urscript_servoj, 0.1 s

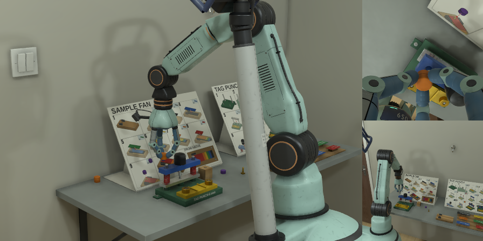R joints -12 5 113 -2 51 101, 388 85 148, 1 1 -100, 3 -100 -1, 16, tips 0 -14 146, 15 8 146, -14 8 146. Torso joints 187. Base. Camera -838 1209 685, 69 -68 -25, -70 -71 0
servoj([-0.2107, 0.0876, 1.9643, -0.0378, 0.8986, 1.7673])
rq_move(227)
set_thumb([0.000, -0.014, 0.146])
set_index([0.015, 0.008, 0.146])
set_middle([-0.014, 0.008, 0.146])
set_torso([0.187])
set_base([0.000, 0.000, 0.0000])

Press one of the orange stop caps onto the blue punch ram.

servoj([-0.1795, 0.0951, 1.9927, -0.0320, 0.8612, 1.7951])
rq_move(254)
set_thumb([0.000, -0.005, 0.142])
set_index([0.002, 0.001, 0.139])
set_middle([-0.001, 0.000, 0.139])
